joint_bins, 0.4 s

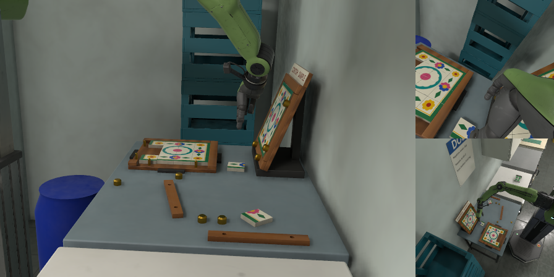R joints -55 83 59 40 84, 268 -627 990, -2 14 -99, 100 9 -1, 41, tips 15 8 124, 15 85 125, 6 44 74, -10 40 66. Torso joints 883. Base. Camera -955 -700 1283, 95 13 -27, 14 -99 3

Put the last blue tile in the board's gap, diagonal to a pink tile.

128 129 127 129 129 110 128 128 128 128 128 128 128 128 128 128 128 128 113 128 128 128
